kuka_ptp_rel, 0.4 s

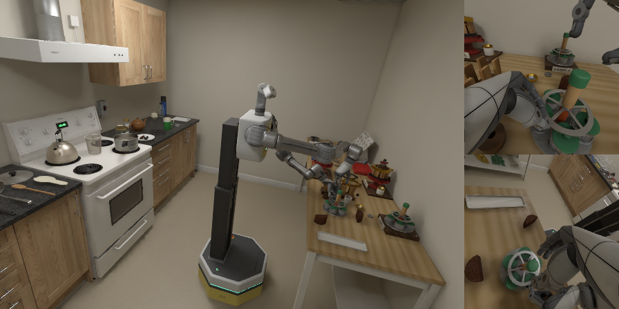R joints 85 11 -75 63 94 -103 -149, 659 52 1048, 23 16 -96, -76 -58 -28, 45, tips 14 20 134, 25 81 136, 7 82 135, -11 43 71. L joints 21 34 -48 101 4 -44 98, 643 106 904, 21 -62 -76, -95 -31 -1, 0, tips 19 -43 119, 21 -55 120, 7 -49 68, -11 -47 60. Torso joints 855. Base. Camera 287 -1555 1772, -22 90 -37, 96 28 9

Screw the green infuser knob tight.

R: PTP_REL {A1 -0.06, A2 -0.18, A3 0.20, A4 -0.27, A5 0.48, A6 -0.80, A7 -1.42}
R: GRIP(45.2)
